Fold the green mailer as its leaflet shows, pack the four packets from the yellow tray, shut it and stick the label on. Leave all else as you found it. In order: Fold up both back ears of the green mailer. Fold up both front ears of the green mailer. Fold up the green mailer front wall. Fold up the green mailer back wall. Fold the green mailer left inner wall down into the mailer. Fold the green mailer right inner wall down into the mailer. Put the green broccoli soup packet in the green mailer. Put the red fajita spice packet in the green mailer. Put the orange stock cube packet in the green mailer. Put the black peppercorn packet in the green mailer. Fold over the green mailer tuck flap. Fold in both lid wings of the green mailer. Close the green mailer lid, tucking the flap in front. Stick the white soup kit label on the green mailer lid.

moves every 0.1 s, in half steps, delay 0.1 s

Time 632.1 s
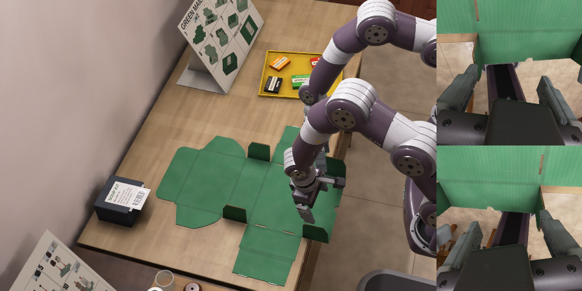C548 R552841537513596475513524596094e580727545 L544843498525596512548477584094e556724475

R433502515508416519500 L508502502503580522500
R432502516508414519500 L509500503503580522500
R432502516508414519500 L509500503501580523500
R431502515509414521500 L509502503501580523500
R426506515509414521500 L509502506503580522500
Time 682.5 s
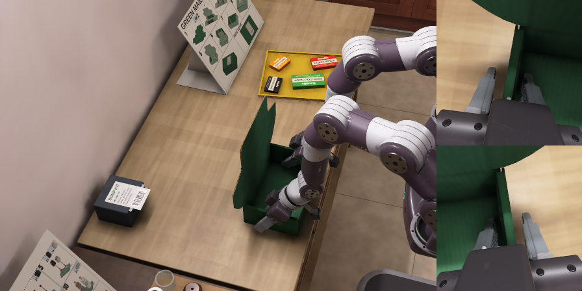C548 R529860559453581534536482592040e573747537 L506864500443582505534518592040e552748488

R534404526491500501500 L514448496
R539422558480498499500 L517442493
R538450580476498497500 L518442491500498500500
R536470591478500495500 L515450476499496498500
R501500497500500500500 L499502498500500500500
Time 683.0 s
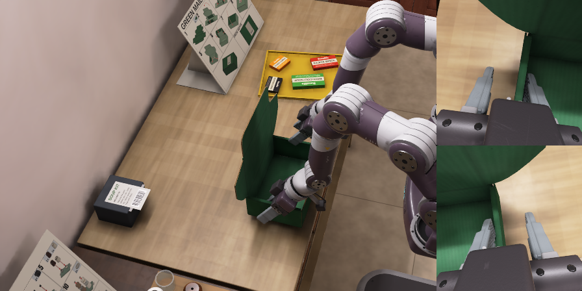C548 R536841566452585523533493594048e587728547 L509851501441581508535516592048e557736485

R497506481 L492522496497500502495
R495506489513502498500
R501502494
L503500493
hold
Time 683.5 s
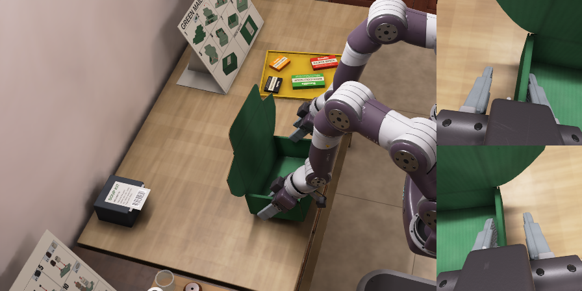C548 R535841566452585521533495594041e587728547 L509850502442581510535515592048e557736485

hold
hold
hold
hold
R504498502503500501500 L501502494
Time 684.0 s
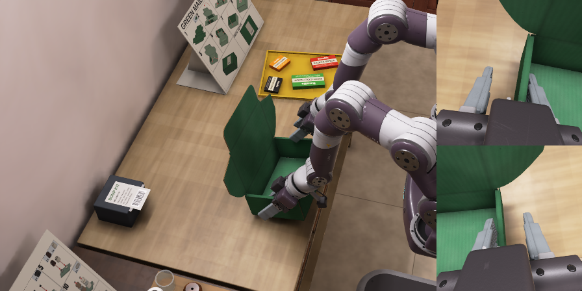C548 R535841566452585522533494594041e587728547 L509850502441581509535515592048e558736485

R504500502504500502500 L500504493499498503500
R501502502504500507500 L497506492502498506500
R500502500506498508500 L497510492504498509500
R499504498508498509500 L496512491505498511500
R501506497509500511500 L495514489506498513500
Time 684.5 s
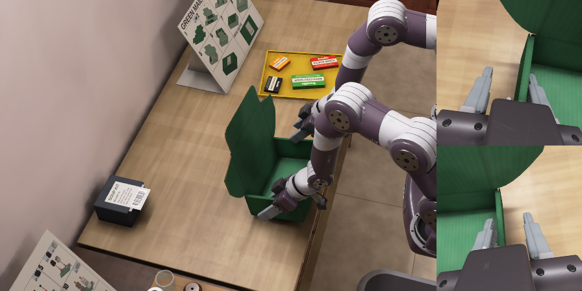C548 R535841566449583523532494594041e587729546 L509851501439578511534514593049e557738486

R499508496509500513500 L495516489505498516500
R499508496510498515500 L495518489505498516500
R501508497512498514500 L495516489507498514500
R501506497510498512500 L495516489507498514500
R501506497508500512500 L496514491506498513500
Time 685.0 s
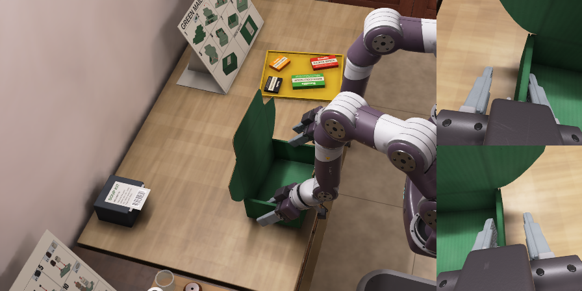C548 R534844564439574528532490594042e585734544 L508855500430570516532511594049e555745486

R502504499507500510500 L496512491502498511500
R504504499506500508500 L497508492503496508500
R503502501 L499506491
L500504493499498503500
hold
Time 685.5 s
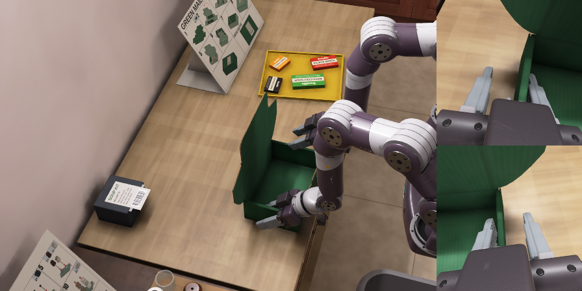C548 R534845563433568531532489594042e583739543 L507858499425563518530509595049e554751487

hold
hold
R502498499 L502500499498498501492
R501498494 L503500505
R499498491 L504498509
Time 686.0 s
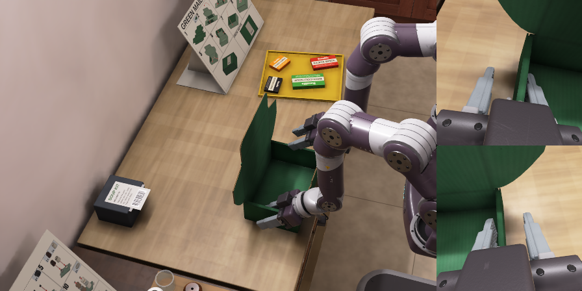C548 R533845563433568531532488594041e583739543 L507858500424563518530509595041e554752487

R498496489 L506496513
R498492489 L508494512
R499486491 L504488507
R503474493 L506474501
R511462498499500498500 L511460498
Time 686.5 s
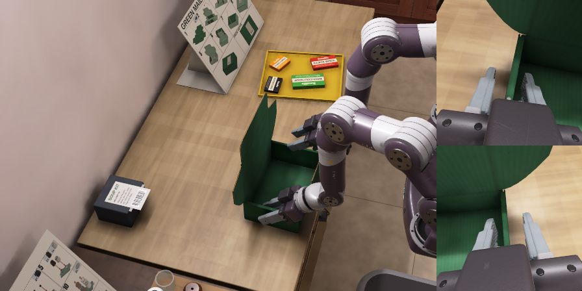C548 R533843561434568532532488594040e583738540 L508856502424563517530509595040e556751489

R529454507491502489500 L518438491501498502500
R545456521480504477500 L521420484505496504500
R546464534471504467500 L505408478514490507500
R538472542467502462500 L483404468522484507500
R524484532476502461500 L464414449512488504500
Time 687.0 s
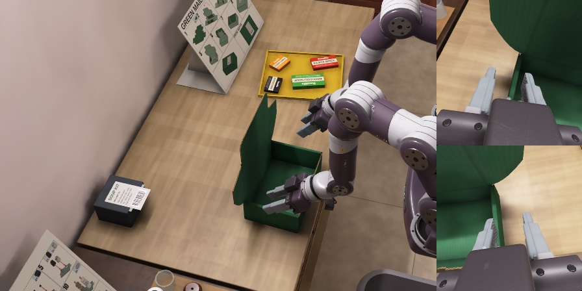C548 R542833565447582521533497594040e593723545 L511837499421559518525504597040e562736485

R510494515485502462500 L456428433496496498500
R503498501489502464500 L454438423486504493500
R503498501489500464500 L455442417480508492500
R504498502489500464500 L458444418480506492500
R505498504489500464500 L458444422484504494500
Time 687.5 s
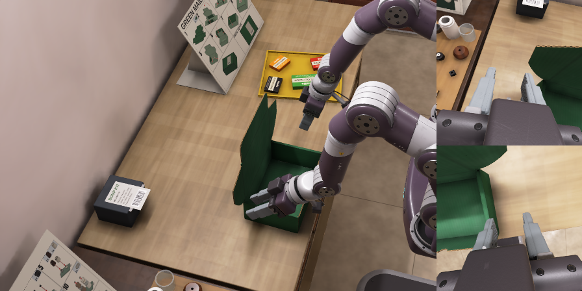C548 R544832569477597508533500594040e593719550 L499820481424563514526510596040e564718466

R515490523490500471500 L458442425489500495500
R529480543493500478500 L459442427493498497500
R534478547496502486500 L468452440496498498500
R528482539498500489500 L477462455497498499500
R516490521498500494500 L486480476
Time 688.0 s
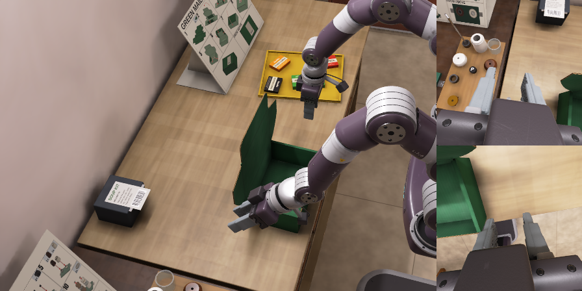C548 R549828577498600501534500594040e591720556 L488806463426567510527516595040e569709452

L494492492
R501498502
hold
hold
hold
R503498498 L504498499
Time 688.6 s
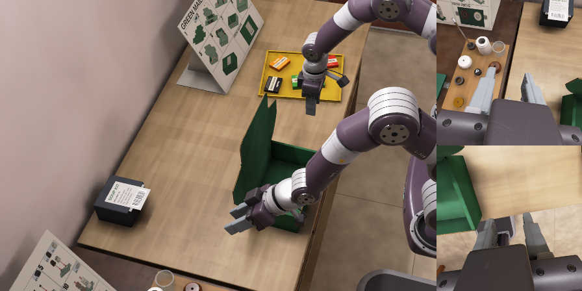C548 R550828579500600501534500594040e591720557 L487805461426567509526516595040e570708450

hold
hold
hold
B503498500
B512492501
B525484501
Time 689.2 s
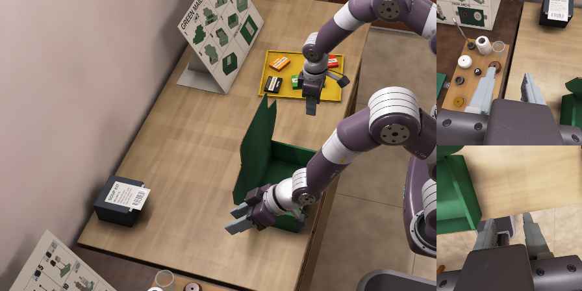C548 R550827578500600501534499594040e591720557 L487805461426567509526516595040e570708451

B537476502
R494506509499500498500 B545470502
R496504508 B549467502
B549468502
B544471502
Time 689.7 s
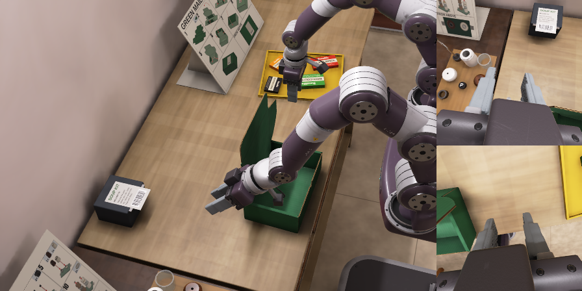C548 R535828596500600501533499594040e577720575 L473805478426567509526516595040e556708468

B535477501
B522485501
B510493500
hold
hold
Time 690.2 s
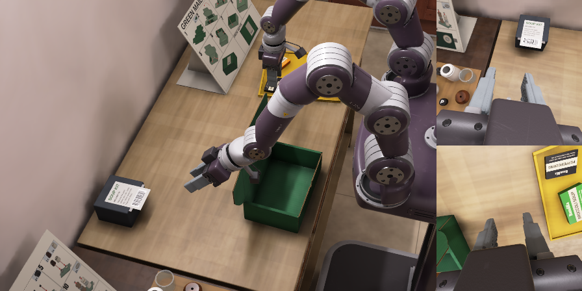C548 R523828612500600500533500595040e566719590 L462805493426567508525517595040e546708483

hold
R497502502
hold
hold
hold
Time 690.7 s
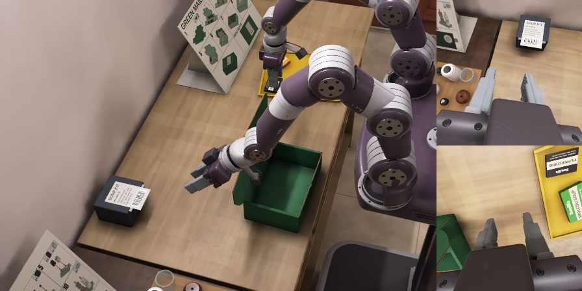C548 R524828611500600501533499594040e565720590 L462805492426567508525516595040e545708483

hold
hold
hold
R500504500 L500504500
R502516499e500518500 L502516499e500518500
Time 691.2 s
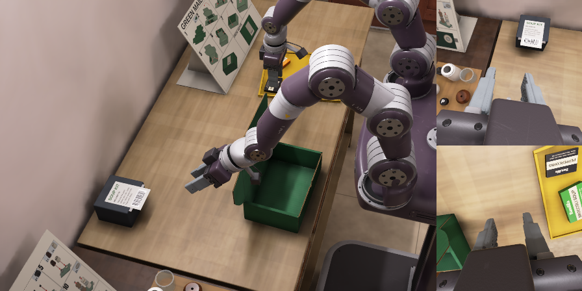C548 R524828611500600501533499595040e566720590 L462805492426567508525516595040e545708483

R502532499e500536500 L503532498e500536500
R503544501e500546500 L503542501e500546500
R503542501e498544501 L503542501e498544501
R502536499e502540499 L503536501e502540499
R502520499e502526499 L502520499e503526501
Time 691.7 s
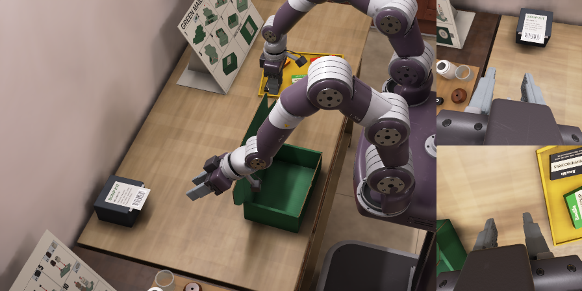C548 R524837611500600501533499595040e565728590 L462814492426567508525516595040e545717483

hold
hold
hold
hold
R501500502500502500533
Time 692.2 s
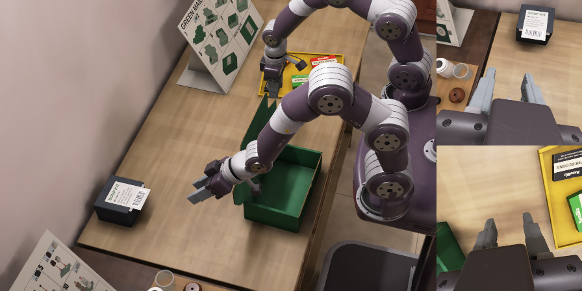C548 R524839611500600501533499595040e566732590 L462816492426567508525516595040e545720483

R505500508500516500500
R510502515500534500500
R515504524500550500500
R518504529500562500500
R518504531501568502500
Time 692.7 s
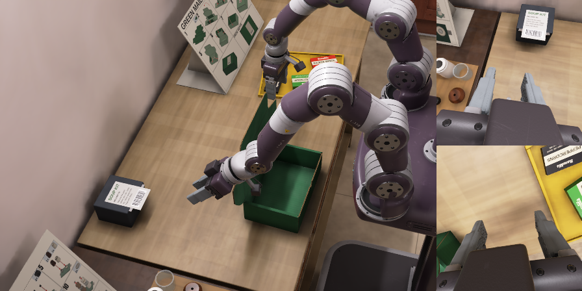C548 R526840614501600500552499585073e566732592 L462816492426567508525516595040e545720483

R519506533501570502500
R519506533500570500500
R521506532502570499500
R521506532502570499500
R521506532500570500500
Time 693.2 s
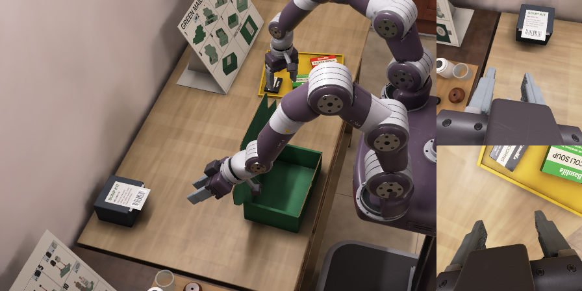C548 R530842622500600500593500538073e568733597 L462816492426567508525516595040e545720483

R519506533500570500500
R519506533500570500500
R519506533502570499500
R518504531503570501500
R518504531503568501500
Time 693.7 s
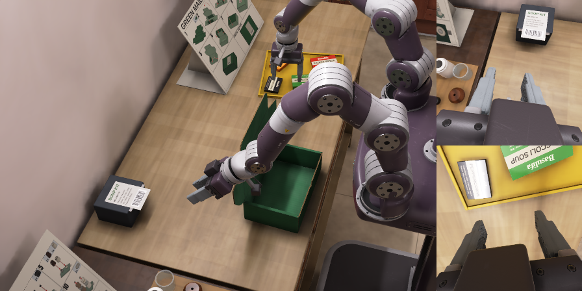C548 R535844631501600500597499475073e570735602 L462816492426567508525516595040e545720483

R520506530500570500500
R521506532500570500500
R519506533500570500500
R519506533502570499500
R518504531502568499500
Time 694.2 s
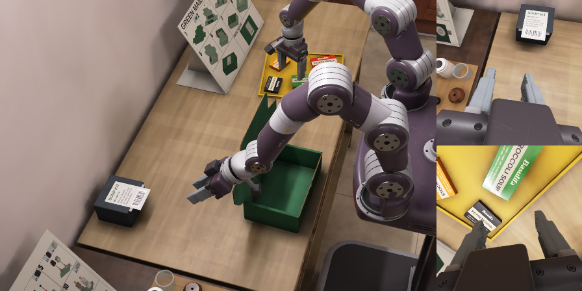C548 R540846640500600499563499422073e572737608 L462816492426567508525516595040e545720483

R517504530503568501500
R517504530501566502500
R515504524500554500500
R512502518500540500500
R508502509502520499500
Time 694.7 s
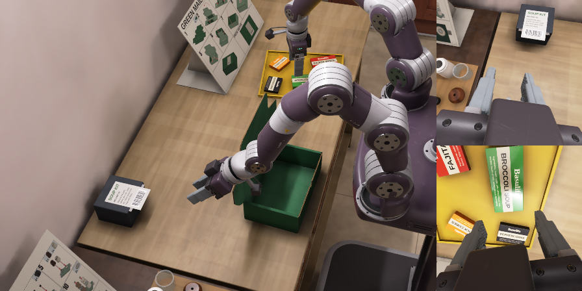C548 R544847648500600499508499400073e574739612 L462816493426567508525516595040e545720483

hold
hold
hold
R518512495
R538528492
